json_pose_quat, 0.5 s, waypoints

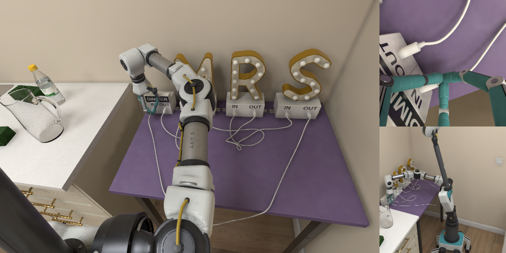R 737 15 45, 5 -1 -100, -43 90 -3, 0, tips 0 -5 197, 3 2 197, -7 6 199. Base. Camera 6 -275 696, 68 11 -72, 2 -99 -13
{"arm": {"position": [0.737, 0.015, 0.045], "rotation": [0.023, -0.221, 0.975, -0.008], "gripper": 0.000, "thumb": [0.000, -0.005, 0.197], "index": [0.003, 0.002, 0.197], "middle": [-0.007, 0.006, 0.199]}, "base": [0.000, 0.000, 0.000]}

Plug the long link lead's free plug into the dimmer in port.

{"arm": {"position": [0.736, 0.016, 0.045], "rotation": [0.020, -0.217, 0.976, -0.005], "gripper": 0.017, "thumb": [0.000, -0.015, 0.199], "index": [0.014, 0.008, 0.199], "middle": [-0.012, 0.007, 0.199]}}
